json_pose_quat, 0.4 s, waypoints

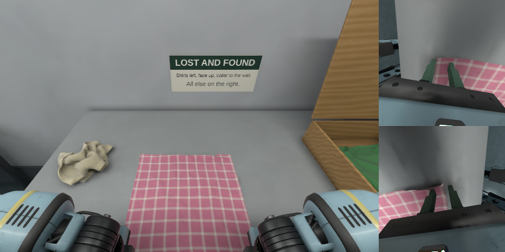R 272 -176 13, 4 0 -100, -100 -1 -4, 31. L 273 179 13, 4 0 -100, 100 0 4, 31. Base. Head 0 40. Camera 150 0 604, 77 0 -64, 0 -100 0
{"right": {"position": [0.272, -0.176, 0.013], "rotation": [0.014, -0.712, 0.702, -0.012], "gripper": 0.031}, "left": {"position": [0.273, 0.179, 0.013], "rotation": [0.012, 0.706, 0.708, 0.014], "gripper": 0.031}, "base": [0.000, 0.000, 0.000], "head": [0.001, 0.698]}

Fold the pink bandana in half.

{"right": {"position": [0.284, -0.176, 0.011], "rotation": [0.022, -0.712, 0.702, -0.015], "gripper": 0.013}, "left": {"position": [0.286, 0.179, 0.011], "rotation": [0.016, 0.704, 0.710, 0.016], "gripper": 0.013}, "head": [0.001, 0.701]}
